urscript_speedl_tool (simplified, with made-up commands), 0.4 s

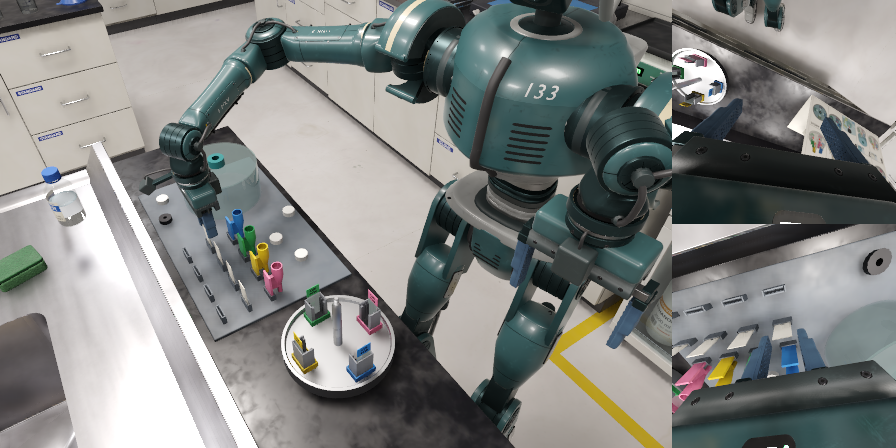R -289 723 797, 3 100 1, -53 0 85, 37. L 248 472 375, 0 100 0, 68 0 -73, 110. Base. Camera 797, -2 67 74, 100 3 0

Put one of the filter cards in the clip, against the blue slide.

right: speedl(in_tool([0.000, 0.000, 0.001, 0.00, 0.00, 0.00]), a=5)
right: rq_move(255)
left: speedl(in_tool([0.000, 0.000, 0.000, 0.00, 0.00, 0.00]), a=5)
left: rq_move(0)
set_base([0.000, 0.000, 0.000])
